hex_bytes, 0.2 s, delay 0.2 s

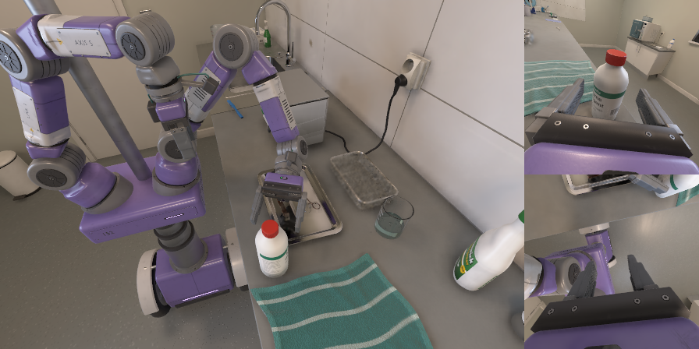R -201 329 451, 1 100 0, 24 0 -97, 57. L -9 477 326, -26 18 -95, -96 0 26, 94. Camera 598, -6 70 71, 100 8 0

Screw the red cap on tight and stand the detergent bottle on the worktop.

80080080080080080066184D80578F800800800000
